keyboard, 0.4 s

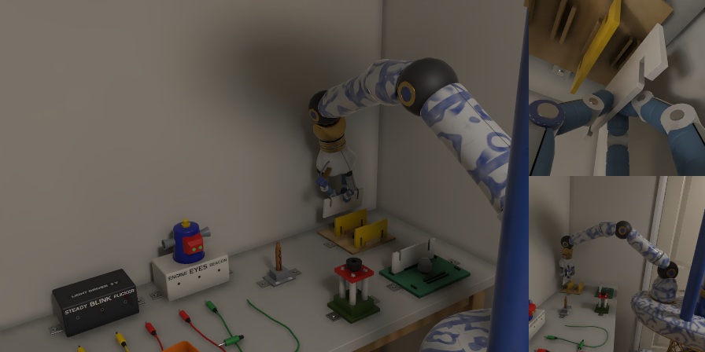R 167 547 1278, 19 94 28, -56 -13 82, 0, tips 0 -11 146, 5 4 146, -5 4 146. Camera 639, -1 36 93, 100 4 0

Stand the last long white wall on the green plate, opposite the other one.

> d46 r20 s72 k1 e1 l1 z19 index -1 0 -1 middle 1 1 -1
